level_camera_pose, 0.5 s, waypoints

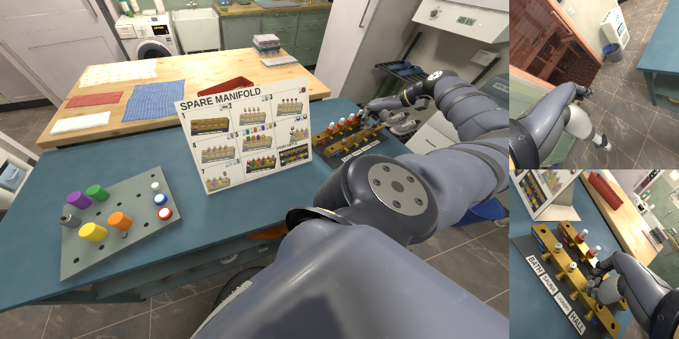R 452 437 556, 0 100 0, -80 -1 60, 8, tips 15 33 124, 25 56 126, 6 56 125, -10 43 56, -22 42 51. L -568 287 -297, 0 100 0, 96 0 -27, 96, tips 15 12 123, 21 -106 124, 4 -106 125, -13 -107 122, -28 -104 102. Base. Head -45 52. Camera 526, 0 79 61, 100 0 0
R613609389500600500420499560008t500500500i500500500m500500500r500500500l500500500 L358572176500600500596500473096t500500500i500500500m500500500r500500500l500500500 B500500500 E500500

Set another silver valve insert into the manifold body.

R613611389500600500420500560000t503519494i497489496m500492497
